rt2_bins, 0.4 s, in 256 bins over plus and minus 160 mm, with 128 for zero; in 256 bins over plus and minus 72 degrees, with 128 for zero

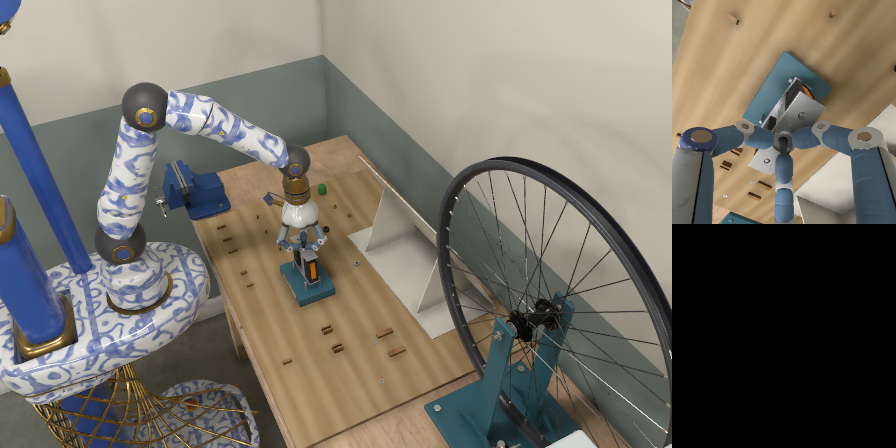R 462 -95 146, 0 -3 -100, 100 9 -1, 21, tips 0 -20 132, 16 8 133, -15 9 132. Base. Camera 127 -1099 1140, 29 69 -66, 90 -42 -4

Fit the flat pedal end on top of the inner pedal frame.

0 128 128 122 128 128 128 244 128 128 128 128 128 128 128 128 128 128 128 128
